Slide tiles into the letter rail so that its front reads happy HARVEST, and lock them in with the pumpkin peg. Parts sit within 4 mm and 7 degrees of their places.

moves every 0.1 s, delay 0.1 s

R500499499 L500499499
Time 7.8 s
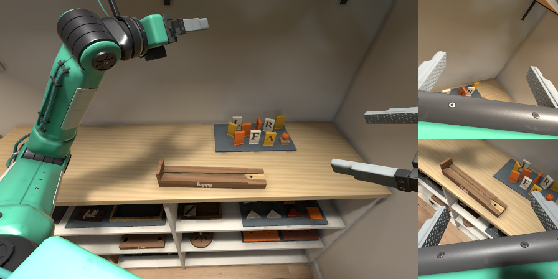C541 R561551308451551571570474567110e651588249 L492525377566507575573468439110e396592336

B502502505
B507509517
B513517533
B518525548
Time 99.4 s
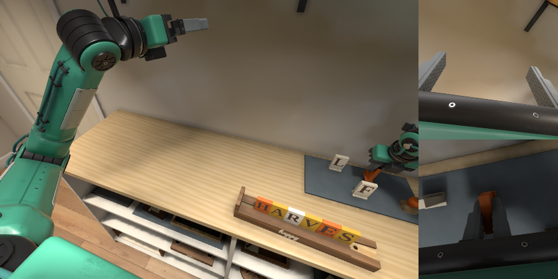C541 R651631360514593534593500463011e654560251 L492525377566507575573468439110e395592335

R492457485500497500500
R485464473500493500500
R482476468500488500500
R481488468500484501500
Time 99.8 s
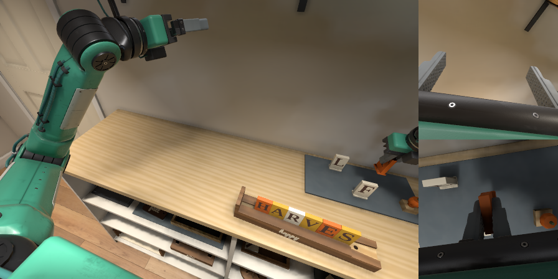C541 R646614352512593535595500470011e657553243 L492525377566507575572468439110e395592335

R481497470499483501500e507498475
R482499472499482501500
R482499472499481500500
R482500471500482500500
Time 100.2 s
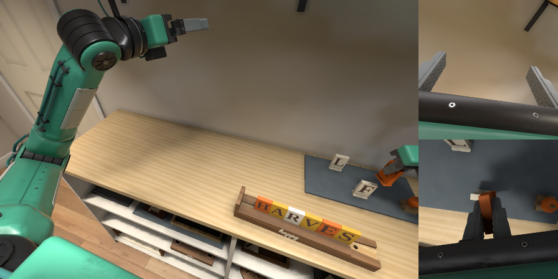C541 R638612340502593536600500496011e661552231 L492525377566507575573468439110e395592335

R482500470500482501500
R482499471499482501500
R482499471499482500500
R482500471500482500500
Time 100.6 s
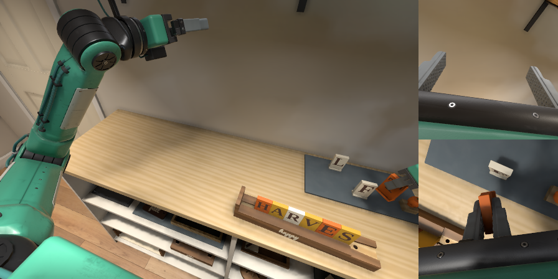C541 R630612327492593535597500524011e662554220 L492525377566507575572468439110e395592336

R482500471500482501500
R483499471499482501500
R483499471499482500500
R483499471500482500500e500501482
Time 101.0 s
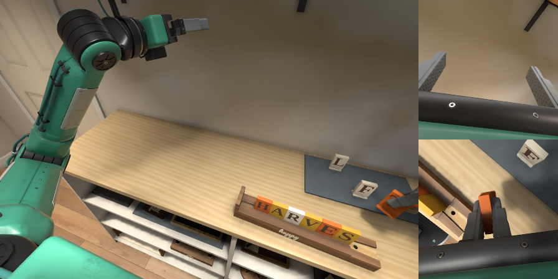C541 R623613315482593531587500550011e663556211 L492525377566507575573468439110e395592336

R482499471500483501500e499498484
R482498471500483501500e499501485
R483499470499482500500e499502486
R483501470499482500500
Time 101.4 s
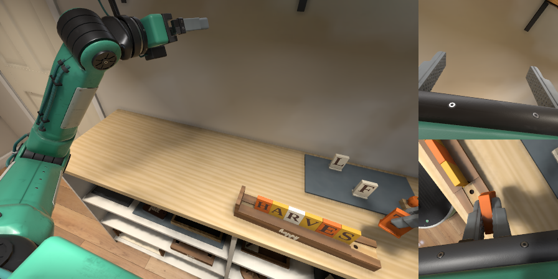C541 R615612302475593525570500571011e663556202 L492525377566507575573468439110e395592336

R483503470500482500500
R483507470500482500500
R483515471500485500500
R485523473499489500500
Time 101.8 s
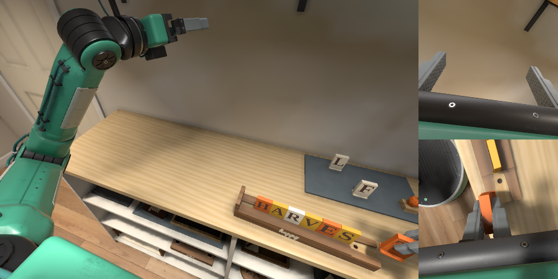C541 R608615289469594518549499587011e662558195 L492525377566507575573468439110e396592336

R490524482499494500500
R496519493500498500500
R499510498
hold
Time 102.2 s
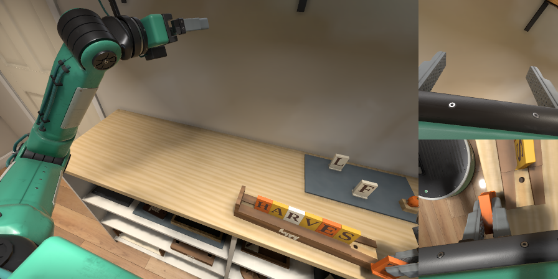C541 R604625283468594515541500591011e661560192 L492525377566507575573468439110e395592336

R500499499500500500500
hold
R500499501
R504500508
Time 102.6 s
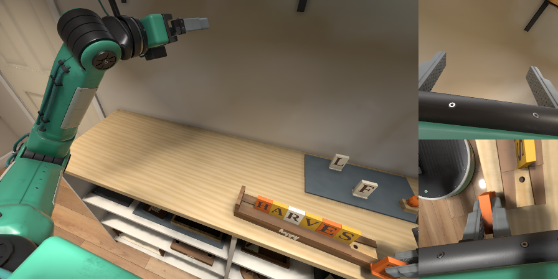C541 R605625283468594515541500591011e661560192 L492525377566507575573468439110e396592336

R508500515
R511500519
R512501521501500500500
R510502519
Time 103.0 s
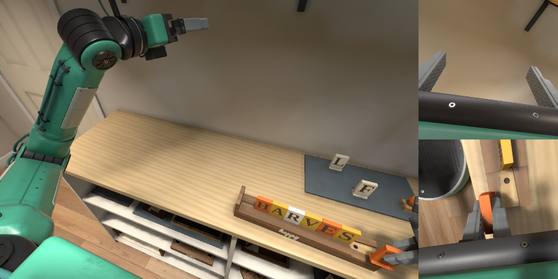C541 R609625290468594514541500591011e662560197 L492525377566507575573468439110e396592336

R508503514
R504506509
R501508506e502499510
R499509503e501499508
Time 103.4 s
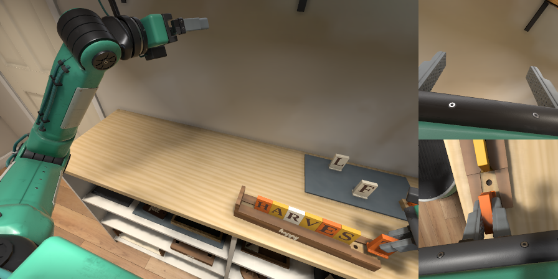C541 R612628296468593515541500591011e663560202 L492525377566507575573468439110e395592336

R498508500e501501505
R498507499e500502504
R499504500e500501505
R499502500e500500503
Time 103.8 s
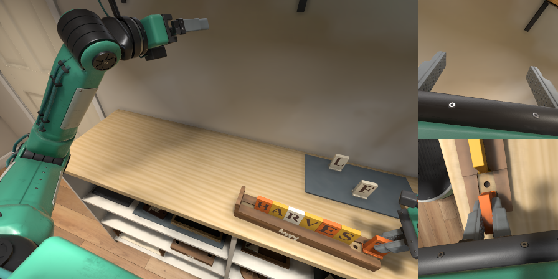C541 R611632297468593515541500591011e663561204 L492525377566507575573468439110e395592336

hold
hold
hold
R500500499500499501500
